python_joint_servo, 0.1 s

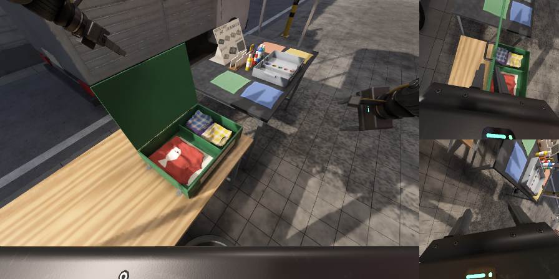R joints 124 75 -114 127 -70 -17 46, 509 -451 1179, 60 -3 -80, 80 7 60, 79. L joints 124 38 -124 71 -44 31 -79, 721 324 1294, 47 -40 -79, -60 -80 4, 20. Torso joints 852. Base. Head 0 52. Camera 125 -1 1540, 61 0 -79, 0 -100 0
right.servo_j([2.169, 1.301, -1.983, 2.215, -1.228, -0.300, 0.800])
right.gripper.move(0.079)
left.servo_j([2.167, 0.667, -2.171, 1.232, -0.775, 0.547, -1.377])
left.gripper.move(0.020)
torso.move(0.852)
base.move(0.000, 0.000, 0.000)
head.move(0.000, 0.908)

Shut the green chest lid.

right.servo_j([2.169, 1.300, -1.983, 2.214, -1.226, -0.300, 0.798])
left.servo_j([2.101, 0.610, -2.176, 1.123, -0.740, 0.571, -1.396])
